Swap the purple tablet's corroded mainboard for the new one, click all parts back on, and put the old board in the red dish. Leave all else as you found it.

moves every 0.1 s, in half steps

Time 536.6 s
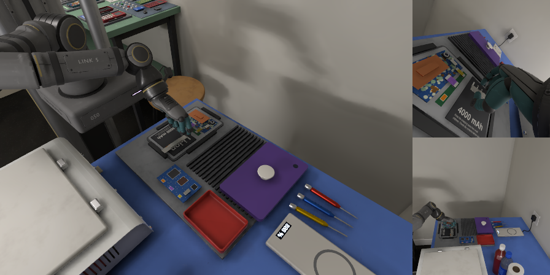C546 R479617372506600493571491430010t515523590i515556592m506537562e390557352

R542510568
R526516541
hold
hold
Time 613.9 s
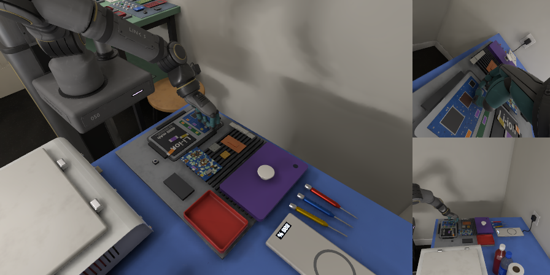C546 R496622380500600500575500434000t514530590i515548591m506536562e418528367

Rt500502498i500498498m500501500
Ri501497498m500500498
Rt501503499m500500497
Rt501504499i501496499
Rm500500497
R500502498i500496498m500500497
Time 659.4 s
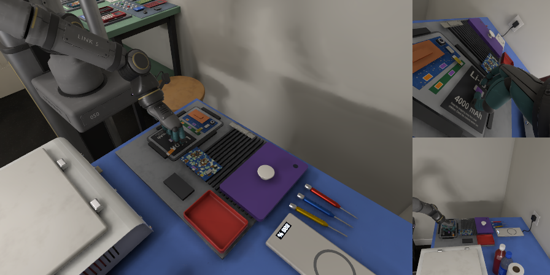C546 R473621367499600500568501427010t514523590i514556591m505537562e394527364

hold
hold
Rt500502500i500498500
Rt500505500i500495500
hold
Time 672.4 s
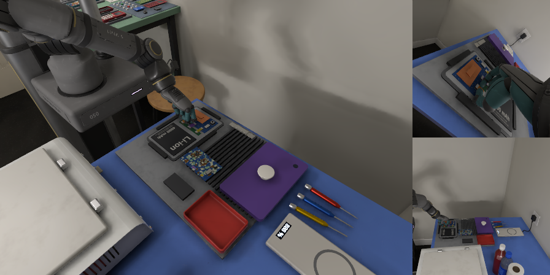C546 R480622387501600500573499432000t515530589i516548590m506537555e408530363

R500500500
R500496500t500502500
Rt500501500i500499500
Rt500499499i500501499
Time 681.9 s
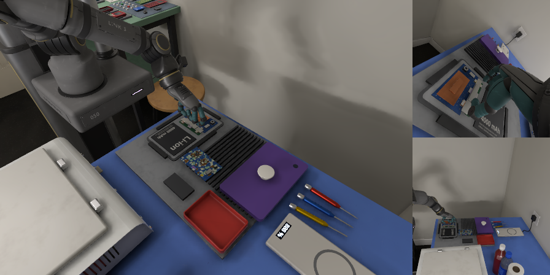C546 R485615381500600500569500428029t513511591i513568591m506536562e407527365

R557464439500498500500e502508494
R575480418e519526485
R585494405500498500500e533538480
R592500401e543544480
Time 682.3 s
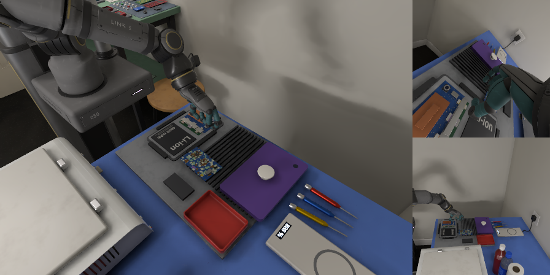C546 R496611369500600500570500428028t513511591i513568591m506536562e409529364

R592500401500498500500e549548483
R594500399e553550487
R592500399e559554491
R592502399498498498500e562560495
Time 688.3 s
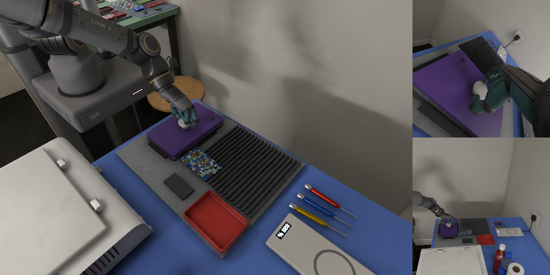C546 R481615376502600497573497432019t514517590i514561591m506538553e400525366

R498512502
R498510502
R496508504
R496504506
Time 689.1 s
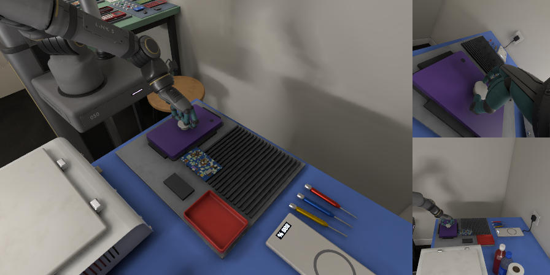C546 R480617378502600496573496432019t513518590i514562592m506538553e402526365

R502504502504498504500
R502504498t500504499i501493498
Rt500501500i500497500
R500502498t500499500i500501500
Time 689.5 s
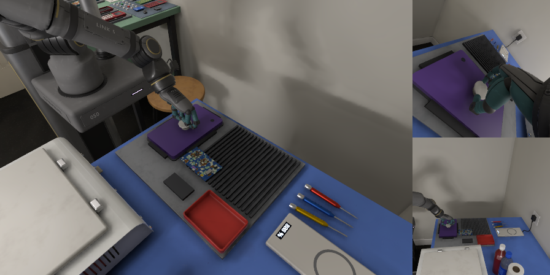C546 R481617378500600497574498433019t513518590i514562592m506538553e402526365

Ri500502500
Rt500498500i500502500
Rt499497500i500502500
Rt498496500i500503500
Rt499496500i500504500
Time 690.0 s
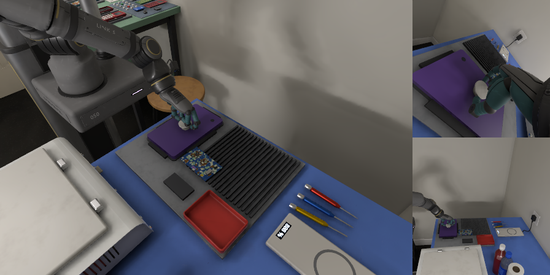C546 R481617378500600497574498433025t512514590i513566592m506538553e402526365

Rt500498500i500502500m500500502
Rm500499505
Rm500500505
Rm500500505
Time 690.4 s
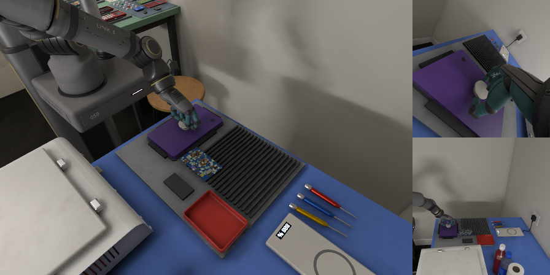C546 R481617378500600497574498433027t513513590i513567592m506537558e402526365

Rm500500505
hold
hold
R498506496504504500500
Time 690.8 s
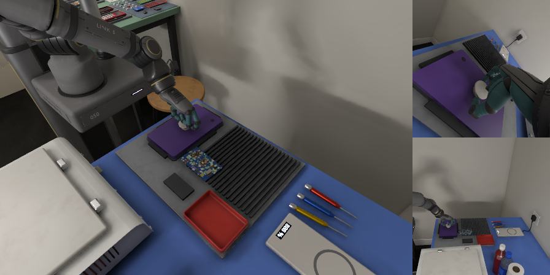C546 R481617378500600498574498433027t513513590i513567592m506537562e402526365

R498512494506508500500
R498518494
R500520496
R500520498502502500500
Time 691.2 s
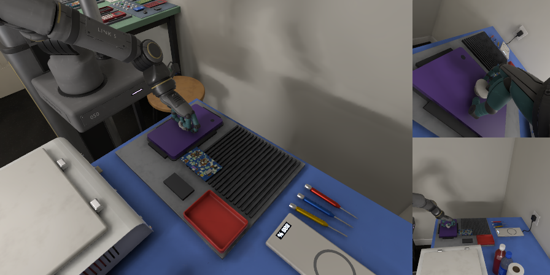C546 R481620377500600500572500430027t513513590i514567591m506537561e403527364

R500522498m499500502
R498522500t501499501
Rt502499501
Ri499499501
Rm500500502
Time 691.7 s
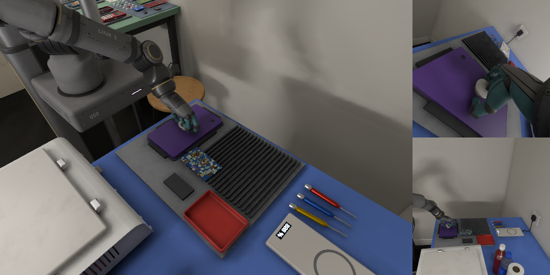C546 R481620377500600500571500430026t513513590i513567591m505537561e403528363

Rt501498501
Rm500500503
R498516498t502498501
R498508498i500499502
R498502498
R498496498t502498501
R500482498i499499502
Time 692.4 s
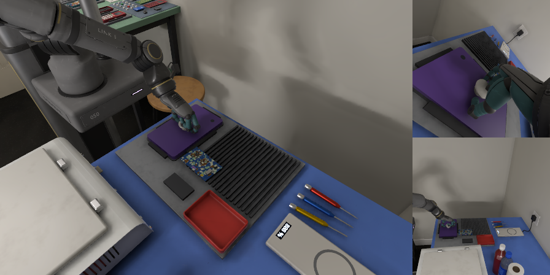C546 R481620377500600500571500430027t514511591i513567592m505536563e403527364

R500464496t500499500i499499501
R509454478t500506499i501494499m500500499
R523458447500496500500t500512499i501489499
R537472414500494500500t500513499i502487499e482508493
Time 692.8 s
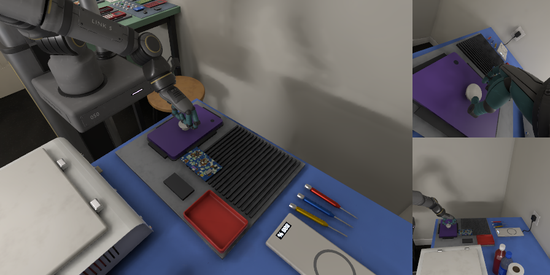C546 R482614374500600501572501430021t514515591i514561592m505536563e399524366

R548486388500492500500t500509500i501494500m500500499e493524482
R553494377500492500500i500495500e503534474
R555498371500492498500t500503500i500498500e514540473
R553504377498492498500t500497500i500498499e520542471
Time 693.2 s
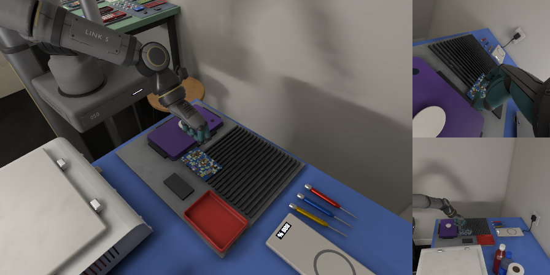C546 R490612355499600501575501433008t514525591i515554592m505536562e399529363

R548510388498492498500t500498499i501495498m500500499e524546473
R537520414t500501500i500499500m500501500
R521532447t500501499i500498499
R509530476t501505499i501497499m500500499
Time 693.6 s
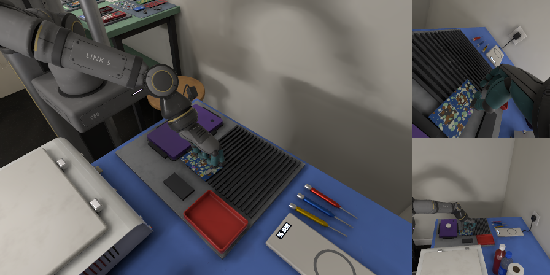C546 R497615340500600501577501436007t514524590i515551591m505537562e403536359

R502520492t500501500i500501500m500500501
R500510500500500500500t500502500i500499500m500499500
Rt500500501i499503501m500500501
R500500500
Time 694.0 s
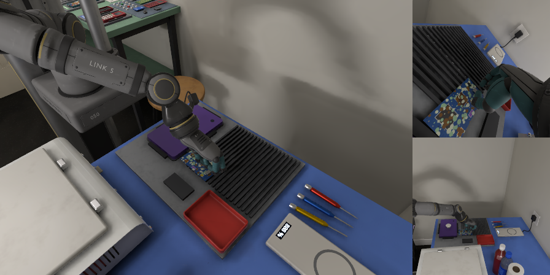C546 R497617339500600501577500436005t515526591i515552591m505536562e404537358

hold
R500500500
R500506498500504500500
R500514498500508500500
R502518498
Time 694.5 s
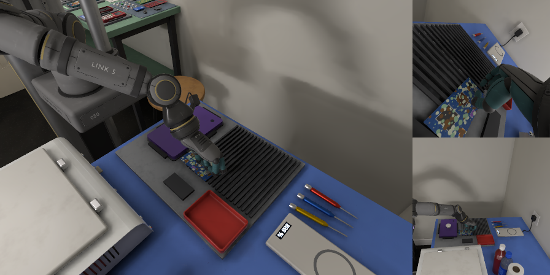C546 R497619339500600501575500434006t515526591i515553592m505537562e405538358

R500520500
R500514500498502500500
R500508500
hold
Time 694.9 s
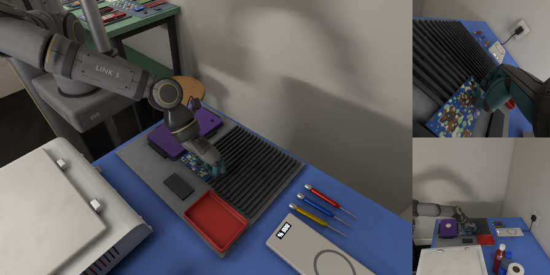C546 R497621339500600500574500433006t515526591i515553592m505537562e406539358

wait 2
Rt500503500i500497500
Rt500505500i501495500
Rt500505500
Rt500504500i501495500
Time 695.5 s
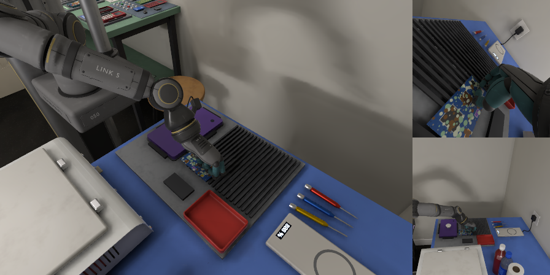C546 R497621339500600500574500433001t515530591i515549592m505537562e406539357

R500502500t500499499i500499499
R500504500t501509494i501490494m500500499
R500506500t503519486i504482486m500500497
Rt505525481i506478481
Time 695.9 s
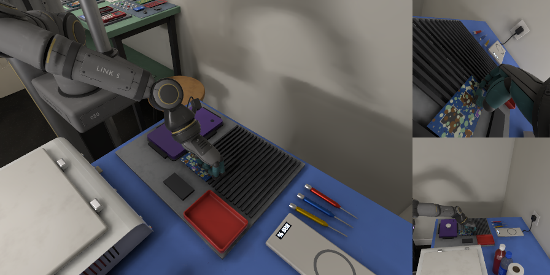C546 R497621339500600500574500433000t515530590i515548591m505537561e406539357

Rt504525481m500500497
Rt504526480i506477480m500500497
hold
Rt504524481i506477480m500500497
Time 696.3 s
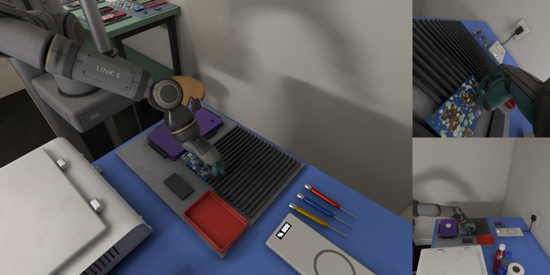C546 R497621339500600499574500433000t515532589i516547591m505537558e406539357

hold
hold
R500496500t503521484i505478483m500500498
R500490500t503519487i505480485m500500498
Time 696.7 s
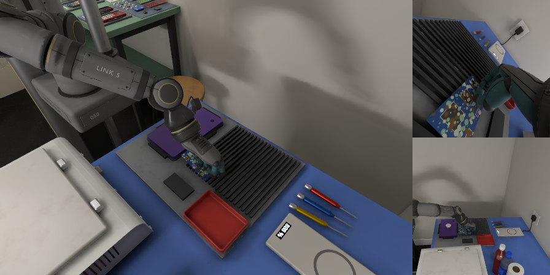C546 R498621339500600499574500433000t515532590i516547591m505537555e406539358

R500482500t502518488i504481486m500500498
R500472498t502517489i504482487m500501498
R500468498t502516489i504483487
R500470500t502516490i504483488
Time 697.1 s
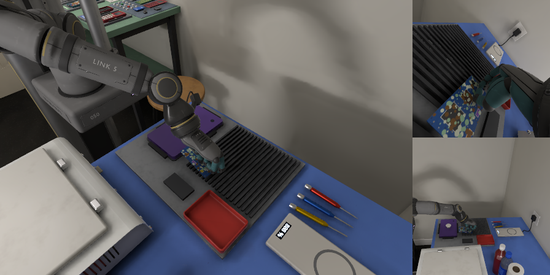C546 R498617339500600500574500433000t515532590i516547592m505538553e405537358

R498480500i504484488
R498488500t502515491
Rt501515491
R500498500
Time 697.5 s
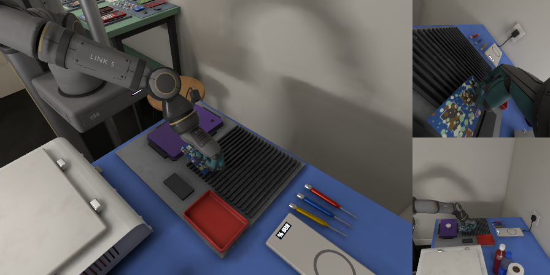C546 R497615339500600500574500433000t515532590i515547592m505538553e405535359

Ri503485489
hold
R503500488
R506498470498498498500
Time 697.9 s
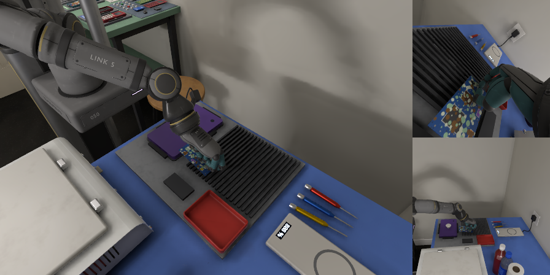C546 R498615338500600500574500433000t515532590i516547592m505538553e405535359

R513498443494496494500
R519498415490494491500
R522500395487494489500e505540482
R522500387487492487500e507548480
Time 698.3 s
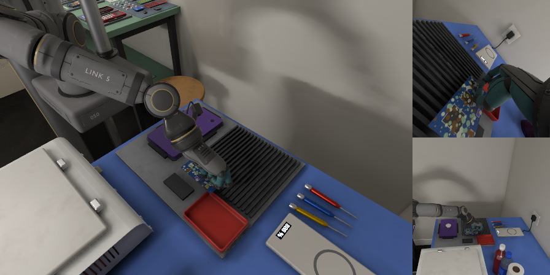C546 R501615324505600495576493436000t515532590i516547592m505538553e405539357

R522500385487492487500e511548483
R520500389487492489500e517548485
R517500403486494491500e519546487
R514500427490496491500
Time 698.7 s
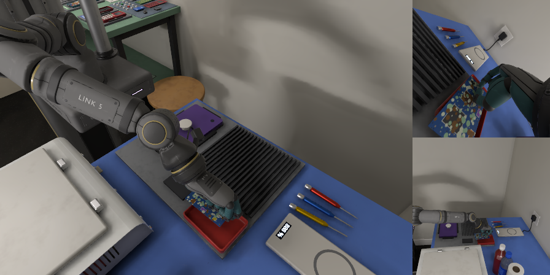C546 R504615307511599488578484440000t515532590i516547592m505538553e408547354

R509500450492498494500
hold
hold
hold
hold
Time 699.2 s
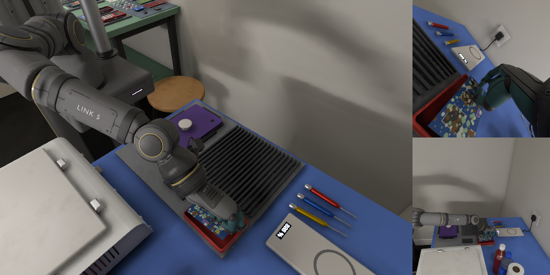C546 R505615302513598486578481441000t515532590i516547592m505538553e409551354

R500508498496504496500
R500516500494508492500
R500524502494508492500
R500524502498508492500
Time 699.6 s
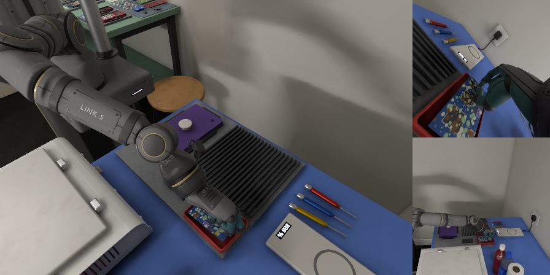C546 R506617302516597483576477439000t515532590i516547592m505538553e409551354

R500524502502504496500
R500520500508502498500t501511494i502488492
Rt500504498i500495497
Rt500499500i500501500
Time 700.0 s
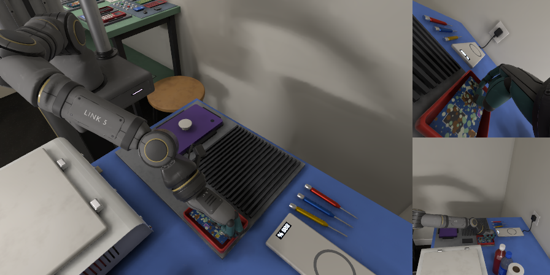C546 R506621302517597485574478437000t515531590i515547592m505538553e410552353

hold
Rt500498499i500503500
Rt500498499i500503500
Rt500494500i500507500m500500501
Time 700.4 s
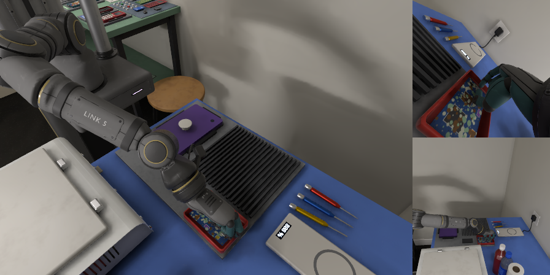C546 R506621302517598486574478437001t515529590i516549591m505538553e410553353

Rt500496500i499507500m500499505
Ri499507500m500500505
Rt500499500i498505500m500500505
Rm500500505
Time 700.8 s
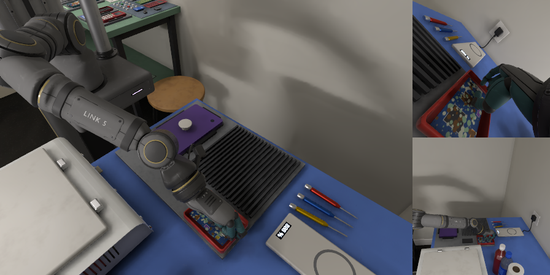C546 R506621302517597486574478437008t515525590i515555591m505537558e410552353

R500502498i499503501
Ri499502501m500499503
Ri499501501m500500502
Ri499501502
Ri499500502
hold
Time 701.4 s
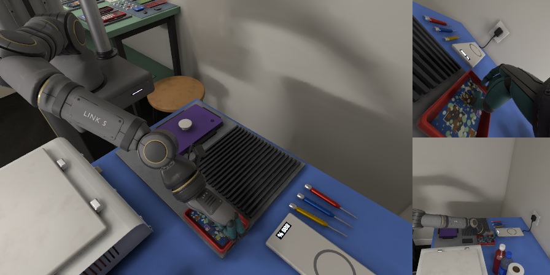C546 R506620302517597486574477437009t515525590i514556592m505537562e410553353

R498496500
R498486502i499500501
R494466506
R487446513i500499500
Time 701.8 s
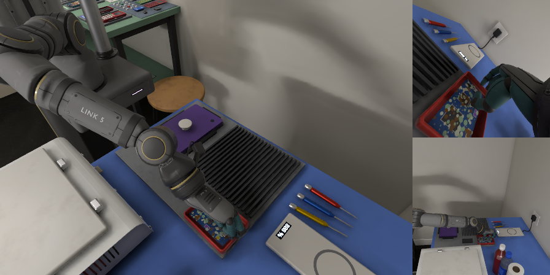C546 R505617302517597486574478437009t515525590i514556593m505537562e409551354

R475430525504502504500t499493501i499505499
R460420538508504508500t499488501i499510499
R449414551511506513500t498485502i498514500
R439412561515506517500t499488501i499511500
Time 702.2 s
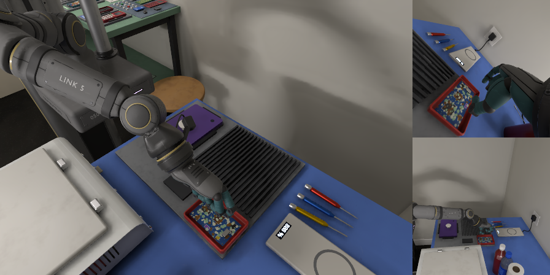C546 R499604309513599489574483434026t513513592i513566592m505537562e403540356

R436414563517506519500e448432533
R438418563517506519500e452442533
R447430553515506517500
R460446542511504513500
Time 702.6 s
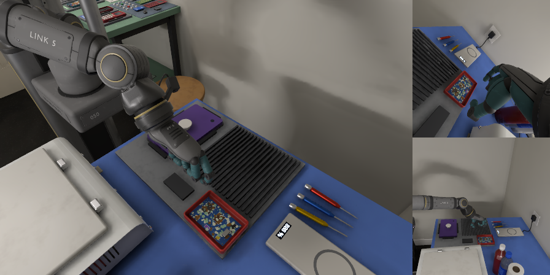C546 R488591319503600497572496431033t513508592i513571592m505537562e395530362

R474466527510502509500
R487482513
hold
hold
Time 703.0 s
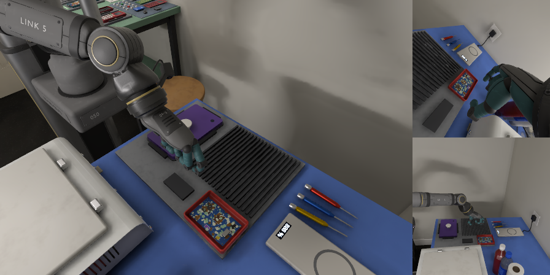C546 R486588321500600500572500430033t513508592i513571592m505537562e393527364

hold
hold
hold
hold
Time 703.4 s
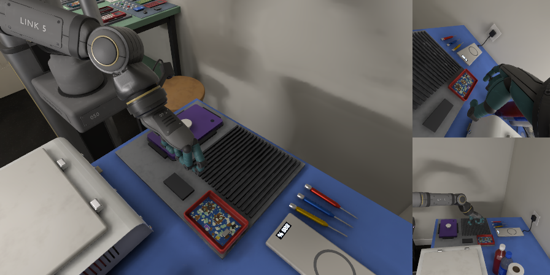C546 R486588321500600500572500430033t513508592i513571592m505537562e393527364

hold
hold
hold
hold
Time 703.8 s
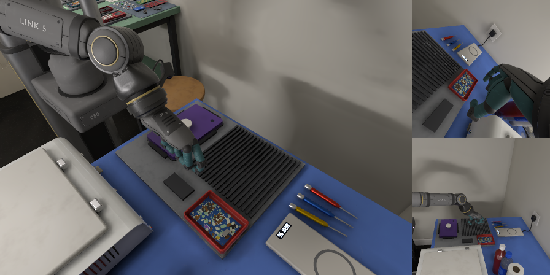C546 R486588321500600501572500430033t513508592i513571592m505537562e393527364

done
